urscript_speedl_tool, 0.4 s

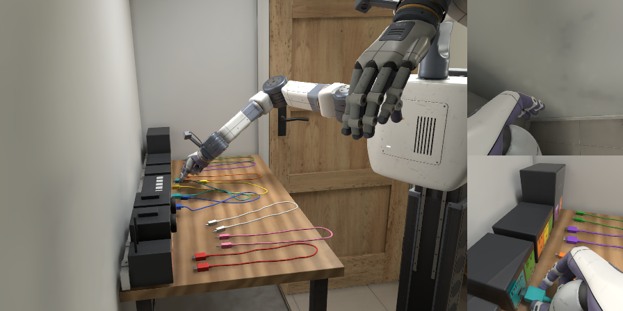R -211 509 1404, -57 81 -9, -15 1 99, 8, tips 16 29 125, 16 58 125, 6 45 63, -10 42 56, -22 42 51. L 199 118 546, 0 100 0, 77 0 64, 96, tips 15 12 123, 21 -106 124, 4 -106 125, -13 -107 122, -28 -104 102. Base. Camera 551, -1 29 96, 100 2 0

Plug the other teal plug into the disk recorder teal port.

speedl(in_tool([0.005, 0.000, 0.006, 0.00, 0.00, 0.00]), a=5) # right
rq_move(255) # right
set_thumb([0.000, 0.000, 0.000]) # right
set_index([0.000, 0.000, 0.000]) # right
set_middle([0.000, 0.000, 0.000]) # right
set_ring([0.000, 0.000, 0.000]) # right
set_little([0.000, 0.000, 0.000]) # right
speedl(in_tool([0.000, 0.000, 0.000, 0.00, 0.00, 0.00]), a=5) # left
rq_move(0) # left
set_thumb([0.000, 0.000, 0.000]) # left
set_index([0.000, 0.000, 0.000]) # left
set_middle([0.000, 0.000, 0.000]) # left
set_ring([0.000, 0.000, 0.000]) # left
set_little([0.000, 0.000, 0.000]) # left
set_base([0.000, 0.000, 0.000])
